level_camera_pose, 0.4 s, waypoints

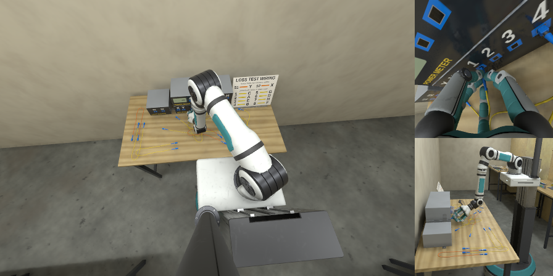R -114 898 631, -28 49 82, -4 85 -52, 28, tips 0 -12 147, 8 1 145, 16 22 141, -16 22 141, -10 -1 147. Base. Camera 950, 0 91 41, 100 0 0
R471724408472549582496585448028t500500500i500500500m500500500r500500500l500500500 B500500500

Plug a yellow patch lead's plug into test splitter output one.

R471724410473540587493590457024t500505497i491497495l511499495
